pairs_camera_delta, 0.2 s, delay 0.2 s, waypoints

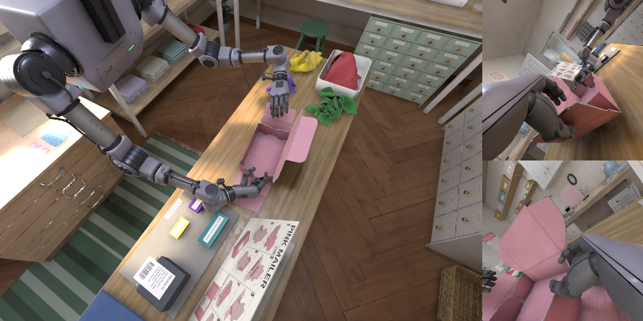R 73 52 897, 46 -68 57, 89 39 -24, 22, tips 20 22 124, 23 75 126, 5 44 73, -11 40 65, -27 38 58. L 157 -215 976, 10 91 41, 27 -42 87, 50, tips 15 -14 124, 23 -79 125, 5 -79 125, -14 -80 122, -35 -80 109. Base. Camera 1669, -2 -50 -87

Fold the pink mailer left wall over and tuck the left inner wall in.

R: position x=-4 y=+1 z=+9 rotation rx=+0.4 ry=-0.9 rz=+0.4 grip=+6 thumb thumb_x=-5 thumb_y=-4 thumb_z=+0 index index_x=+1 index_y=+1 index_z=+0 middle middle_x=+0 middle_y=-1 middle_z=-1 ring ring_x=+0 ring_y=+0 ring_z=+0 little little_x=+0 little_y=+0 little_z=+0 | L: position x=+8 y=-20 z=+9 rotation rx=+0.1 ry=+0.0 rz=+0.0 grip=-1 thumb thumb_x=+0 thumb_y=-1 thumb_z=+0 index index_x=+0 index_y=+0 index_z=+0 middle middle_x=+0 middle_y=+1 middle_z=+0 ring ring_x=+0 ring_y=+1 ring_z=+0 little little_x=+0 little_y=+0 little_z=+0 | base forward=+0 left=+0 turn_left=+0.0
